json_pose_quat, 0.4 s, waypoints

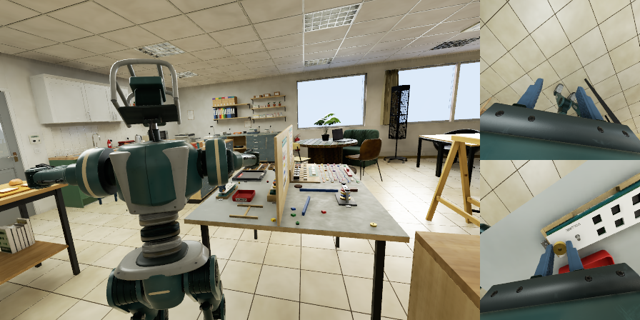R 568 -224 58, 0 0 -100, 78 -63 0, 24. L 463 422 92, 1 0 -100, 37 -93 0, 64. Base. Camera -756 -222 492, 98 -10 -19, -11 -99 -7
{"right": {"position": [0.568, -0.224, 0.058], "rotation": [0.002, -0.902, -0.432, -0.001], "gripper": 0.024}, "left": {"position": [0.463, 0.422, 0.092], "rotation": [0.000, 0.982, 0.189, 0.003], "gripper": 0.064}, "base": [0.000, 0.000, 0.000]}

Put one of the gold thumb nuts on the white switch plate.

{"right": {"position": [0.567, -0.225, 0.057], "rotation": [0.002, -0.892, -0.452, -0.001], "gripper": 0.034}, "left": {"position": [0.462, 0.422, 0.092]}}
